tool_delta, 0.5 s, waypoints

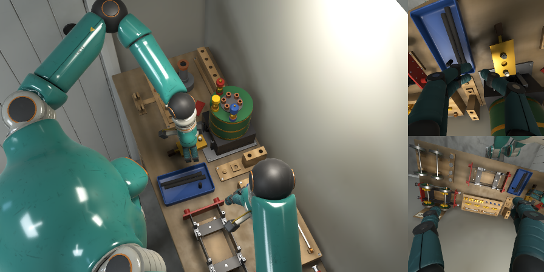R 124 872 273, 1 100 0, -61 0 80, 126, tips 0 -75 146, 12 74 147, -12 74 147. L -13 1186 601, 11 99 -8, -5 9 100, 16, tips 0 17 145, 12 -16 146, -12 -16 147. Base. Camera 1277, 2 87 48, 100 -2 0

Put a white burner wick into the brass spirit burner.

R500500500500500500500i500500500m500500500 L570694494500501500499t500500500i500500500m500500500 B500500500
